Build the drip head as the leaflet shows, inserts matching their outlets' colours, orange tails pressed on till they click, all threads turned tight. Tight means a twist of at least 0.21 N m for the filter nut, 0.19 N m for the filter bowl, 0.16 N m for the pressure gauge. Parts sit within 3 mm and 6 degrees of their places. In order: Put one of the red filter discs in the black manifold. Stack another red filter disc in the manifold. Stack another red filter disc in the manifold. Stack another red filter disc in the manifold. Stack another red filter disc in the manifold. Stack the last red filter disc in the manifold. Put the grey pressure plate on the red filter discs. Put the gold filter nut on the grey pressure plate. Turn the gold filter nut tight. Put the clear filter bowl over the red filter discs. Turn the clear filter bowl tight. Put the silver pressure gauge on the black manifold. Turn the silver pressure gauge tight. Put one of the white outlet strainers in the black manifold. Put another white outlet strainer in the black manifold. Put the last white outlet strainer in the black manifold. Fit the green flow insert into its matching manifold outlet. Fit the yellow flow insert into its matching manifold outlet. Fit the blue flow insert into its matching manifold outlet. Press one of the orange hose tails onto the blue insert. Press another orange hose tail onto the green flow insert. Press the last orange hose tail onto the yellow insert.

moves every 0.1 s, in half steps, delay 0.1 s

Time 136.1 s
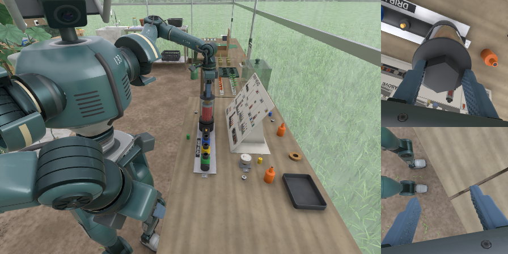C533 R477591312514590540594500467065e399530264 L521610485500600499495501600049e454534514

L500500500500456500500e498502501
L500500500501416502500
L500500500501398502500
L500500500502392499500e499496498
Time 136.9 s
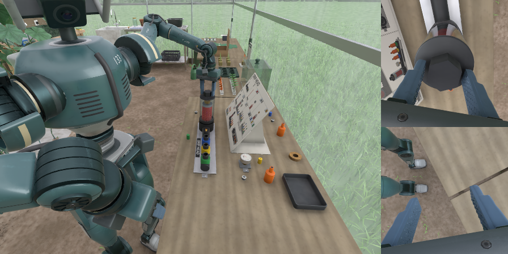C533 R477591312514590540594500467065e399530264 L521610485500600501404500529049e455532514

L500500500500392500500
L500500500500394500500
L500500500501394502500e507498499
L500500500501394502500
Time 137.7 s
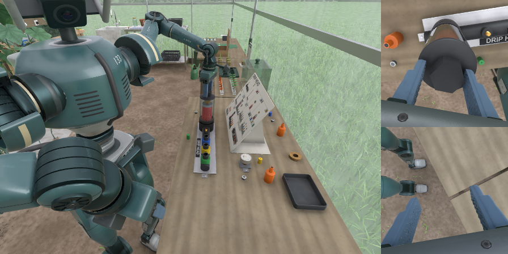C533 R477591312514590540594500467065e399530264 L521610485498600501475500403049e457529513

L500500500503392500500e502494499
L500500500503394500500
L499500498500394500500
L499500498500394500500e500492497
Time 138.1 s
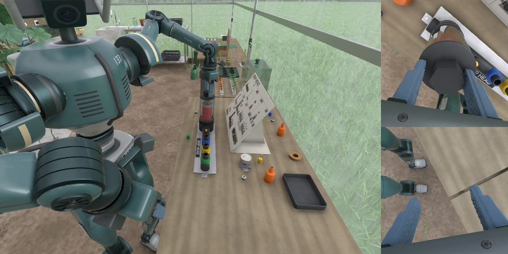C533 R477591312514590540594500467065e399530264 L521610485497600500553502415049e457527512

L500500500501394502500
L502500499501392502500
L502500499500394500500e497492497
L500500500502392499500
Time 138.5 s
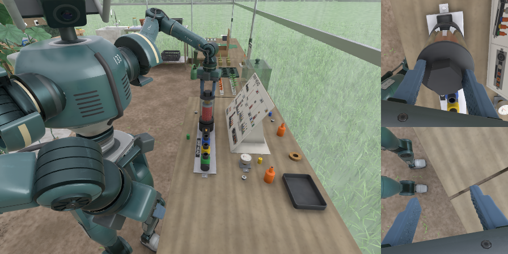C533 R477591312514590540594500467065e399530264 L521610485497600499595503469049e458526512

L500500500501392502500
L500500500501400502500e500490497
L500500500500438500500
L500500500500476500500
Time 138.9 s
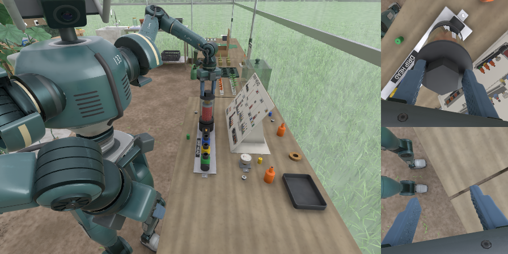C533 R477591312514590540594500467065e399530264 L521610485498600498586502550049e457524511

hold
L500500500500502500480
L500500500500502500500
hold
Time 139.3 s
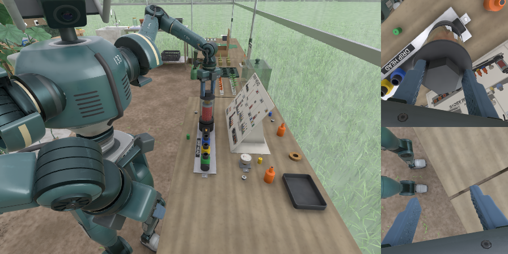C533 R477591312514590540594500467065e399530264 L521610485498600498584502554046e457523511

hold
L504500502500508500500
L504500502500544500500
L503500503499584498500
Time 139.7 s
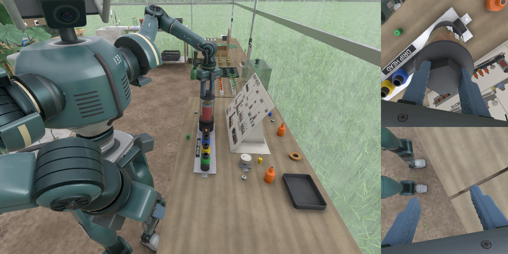C533 R477591312514590540594500467065e399530264 L520610485498600498587503549036e458524511

L503500503499606498490e500516506
L501500502499608498500
L501500502499608498500
L500500503499608498500
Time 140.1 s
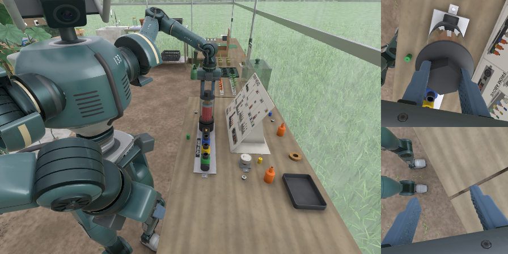C533 R477591312514590540594500467065e399530264 L521610485497600499599503485036e458526512

L500500503497606500500e494512505
L500500503497608500500
L498500504497608500500
L498500504497608500500e493510504
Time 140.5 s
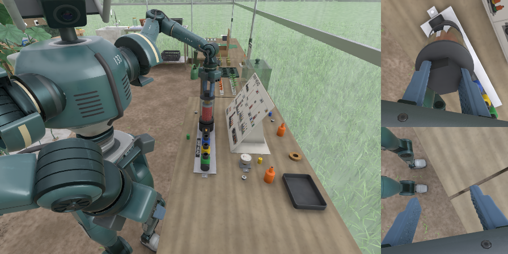C533 R477591312514590541594500467065e399530264 L521610485497600500558502418036e458528512

L497500505497608500500
L497500505497608500500
L498500507497608500500e490508503
L497500508497608500500
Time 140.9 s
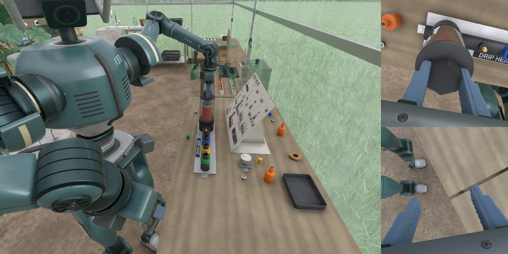C533 R477591312514590541594500467065e399530264 L521610484498600502480501402036e458529513

L497500508497608500500
L498500510497608500500
L498500510497608500500e491510502
L499500511497608500500e490512503
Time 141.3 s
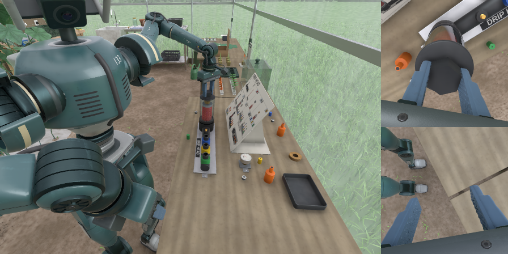C533 R477591312514590541594500467065e399530264 L521610484499600502411500455036e456531513

L499500511498606501500e491508502
L502500512498606501500e496506501
L502500512497608500500e491506502
L502500512497606500500e491506502
